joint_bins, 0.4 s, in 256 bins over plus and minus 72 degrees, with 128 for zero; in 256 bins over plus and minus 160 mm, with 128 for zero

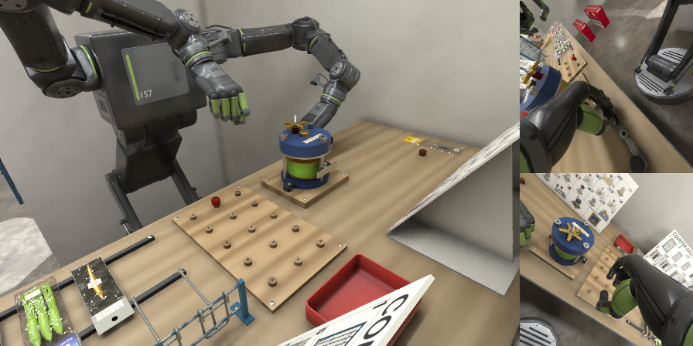R joints 126 14 -107 122 -101 73 -74, 384 22 173, 0 0 -100, 100 9 0, 13, tips 18 27 106, 18 67 108, 6 43 74, -10 40 66, -22 39 60. L joints 99 67 -115 98 129 -65 -84, 400 284 26, 0 1 -100, 18 98 1, 16, tips 15 -31 125, 24 -61 126, 6 -62 126, -10 -40 67, -22 -39 60. Torso joints 357. Base. Camera 919 -343 408, -67 55 -49, 66 75 -7

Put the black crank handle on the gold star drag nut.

128 128 128 128 128 128 128 36 128 128 128 128 128 128 128 128 128 128 128 128 128 128 128 128 128 128 128 128 128 128 0 130 116 123 127 133 125 127 131 125 128 128 126 129 128 126 128 128 128 128
